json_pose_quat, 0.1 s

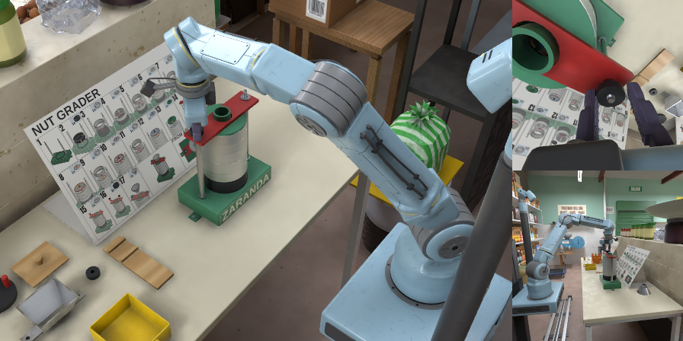R 563 152 253, 0 1 -100, -73 69 0, 31. Base. Camera -159 844 1091, 45 -55 -70, -78 -63 0
{"arm": {"position": [0.563, 0.152, 0.253], "rotation": [0.004, -0.395, 0.919, 0.004], "gripper": 0.031}, "base": [0.000, 0.000, 0.000]}

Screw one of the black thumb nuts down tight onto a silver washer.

{"arm": {"rotation": [0.004, -0.393, 0.920, 0.004], "gripper": 0.037}}
